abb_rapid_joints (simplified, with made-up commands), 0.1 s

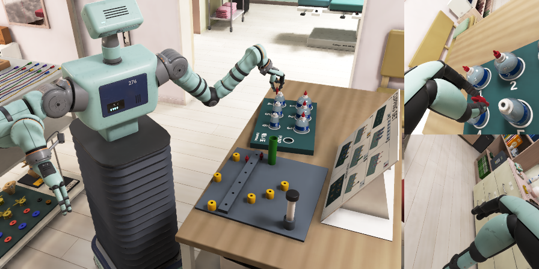R joints 14 86 10 126 100 -92 68, 428 -365 232, 0 0 -100, 100 0 0, 81, tips 13 -10 103, 18 89 104, 3 90 105. L joints -2 38 67 115 67 -131 67, 208 682 157, 2 4 -100, -34 -94 -5, 4, tips 14 -27 104, 14 -49 105, 5 -38 53. Torso joints 239. Base. Camera 1306 -507 925, -69 48 -53, 59 81 -3
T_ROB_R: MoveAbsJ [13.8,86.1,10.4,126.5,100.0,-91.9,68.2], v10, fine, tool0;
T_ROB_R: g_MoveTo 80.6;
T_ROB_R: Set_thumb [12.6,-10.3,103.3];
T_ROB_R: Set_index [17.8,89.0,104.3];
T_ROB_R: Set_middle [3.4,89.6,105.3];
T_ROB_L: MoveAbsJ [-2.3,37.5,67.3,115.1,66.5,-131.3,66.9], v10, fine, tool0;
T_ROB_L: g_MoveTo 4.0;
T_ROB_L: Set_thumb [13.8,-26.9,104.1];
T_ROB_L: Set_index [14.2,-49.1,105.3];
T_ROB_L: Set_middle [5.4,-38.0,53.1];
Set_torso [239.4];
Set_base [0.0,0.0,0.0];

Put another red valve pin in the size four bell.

T_ROB_R: MoveAbsJ [13.9,86.2,10.2,126.5,100.0,-91.9,68.2], v10, fine, tool0;
T_ROB_L: MoveAbsJ [-4.4,40.4,70.8,107.9,62.5,-125.4,62.4], v300, fine, tool0;
T_ROB_L: g_MoveTo 0.0;
T_ROB_L: Set_thumb [15.0,-36.8,101.1];
T_ROB_L: Set_index [14.6,-40.4,102.3];
T_ROB_L: Set_middle [5.4,-37.5,53.4];
